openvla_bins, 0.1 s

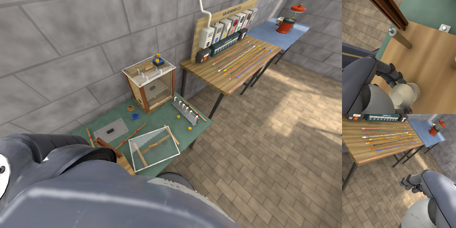R 491 -103 243, 0 55 83, 36 -78 52, 96, tips 15 -12 123, 21 106 124, 4 106 125, -13 107 122, -28 104 102. L -375 383 613, -9 20 98, -20 -96 18, 35, tips 14 -19 124, 24 -69 126, 6 -69 125, -10 -43 56, -22 -42 51. Base. Head 21 56. Camera 1523, 0 -55 -83

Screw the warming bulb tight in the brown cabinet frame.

128 128 128 128 128 128 255 128 128 128 128 128 128 128 128 128 128 128 128 128 128 128 128 128 128 127 126 125 55 127 137 130 129 122 130 128 123 130 128 128 128 128 128 128 128 128 128 128 128
